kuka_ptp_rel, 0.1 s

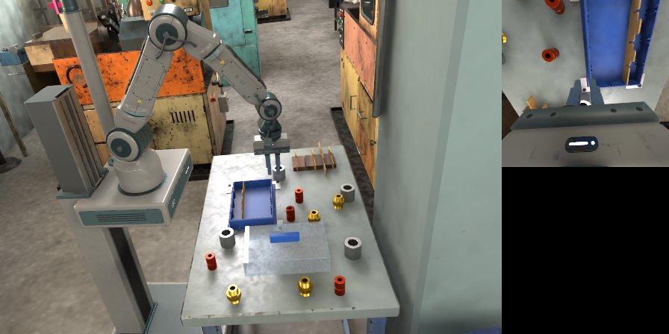R joints 8 27 16 119 -12 37 102, 492 35 94, -1 -1 -100, -100 -7 1, 16. Torso joints 566. Base. Camera 598 -1079 796, -14 84 -52, 99 9 -11

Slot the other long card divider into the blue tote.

PTP_REL {A1 -2.06, A2 2.05, A3 -0.23, A4 -3.94, A5 -0.02, A6 1.92, A7 1.33}
